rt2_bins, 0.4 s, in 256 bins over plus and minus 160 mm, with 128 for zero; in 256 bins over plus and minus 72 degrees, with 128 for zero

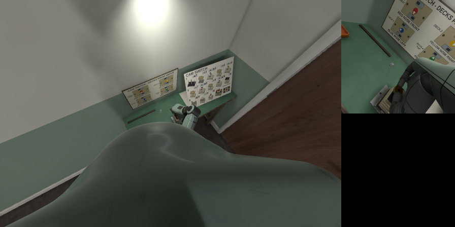R 503 -156 72, 3 1 -100, 86 51 3, 8, tips 23 37 128, 24 75 130, 8 54 76, -13 51 67. Camera 91 -14 965, 44 -10 -89, -22 -98 0

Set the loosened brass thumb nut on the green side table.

0 128 130 128 129 128 186 255 128 128 128 128 128 128 128 128 128 128 128 128
